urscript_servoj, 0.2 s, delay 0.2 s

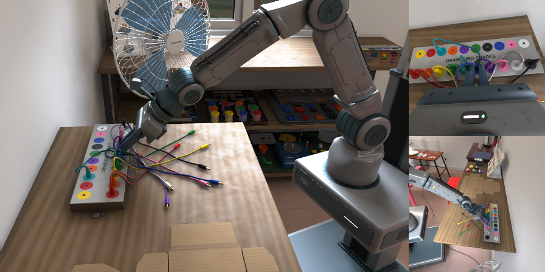R joints 11 25 -3 102 -20 9 26, 695 -167 43, 67 -24 -70, -34 -94 -1, 9. Torso joints 302. Camera 869 646 545, -38 -78 -50, -90 43 2
servoj([0.1876, 0.4392, -0.0570, 1.7743, -0.3571, 0.1512, 0.4571])
rq_move(235)
set_torso([0.302])

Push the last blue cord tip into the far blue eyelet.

servoj([0.1884, 0.4345, -0.0543, 1.7729, -0.3563, 0.1573, 0.4559])
rq_move(212)
